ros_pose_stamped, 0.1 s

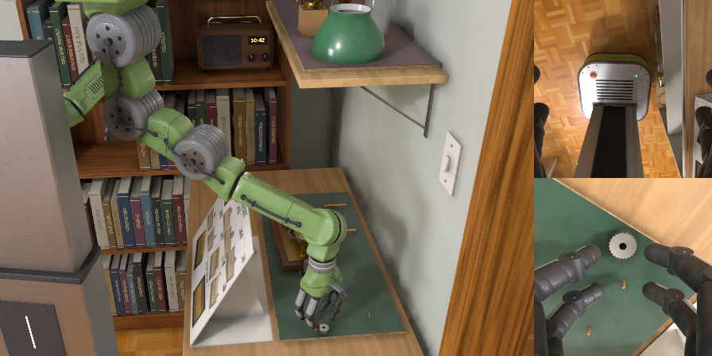R -10 -619 46, 0 0 -100, -70 71 0, 34, tips 18 -25 146, 18 25 147, -18 25 146, -18 -25 147. L 457 -43 258, 0 0 -100, 0 -100 0, 126, tips 18 74 147, 18 -74 147, -18 -74 147, -18 74 147. Base. Camera -1007 -614 983, 86 10 -50, 11 -99 0
right_pose: {position: {x: -0.0099, y: -0.6191, z: 0.0459}, orientation: {x: -0.380, y: 0.925, z: -0.001, w: 0.001}}
right_gripper: {position: 0.0337}
right_thumb: {thumb_x: 0.0184, thumb_y: -0.0248, thumb_z: 0.1464}
right_index: {index_x: 0.0184, index_y: 0.0249, index_z: 0.1467}
right_middle: {middle_x: -0.0184, middle_y: 0.0246, middle_z: 0.1464}
right_ring: {ring_x: -0.0184, ring_y: -0.0249, ring_z: 0.1466}
left_pose: {position: {x: 0.4572, y: -0.0434, z: 0.2583}, orientation: {x: -1.000, y: 0.000, z: 0.001, w: 0.001}}
left_gripper: {position: 0.1261}
left_thumb: {thumb_x: 0.0184, thumb_y: 0.0740, thumb_z: 0.1466}
left_index: {index_x: 0.0184, index_y: -0.0741, index_z: 0.1465}
left_middle: {middle_x: -0.0184, middle_y: -0.0741, middle_z: 0.1465}
left_ring: {ring_x: -0.0184, ring_y: 0.0741, ring_z: 0.1465}
base: {forward: 0.0000, left: 0.0000, turn_left: 0.000}

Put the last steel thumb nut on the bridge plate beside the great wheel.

right_pose: {position: {x: -0.0103, y: -0.6182, z: 0.0391}, orientation: {x: -0.380, y: 0.925, z: -0.001, w: 0.001}}
right_gripper: {position: 0.0334}
right_thumb: {thumb_x: 0.0181, thumb_y: -0.0243, thumb_z: 0.1463}
right_index: {index_x: 0.0184, index_y: 0.0242, index_z: 0.1465}
right_middle: {middle_x: -0.0184, middle_y: 0.0243, middle_z: 0.1462}
right_ring: {ring_x: -0.0184, ring_y: -0.0252, ring_z: 0.1466}
left_pose: {position: {x: 0.4574, y: -0.0437, z: 0.2582}, orientation: {x: -1.000, y: 0.000, z: 0.000, w: 0.000}}
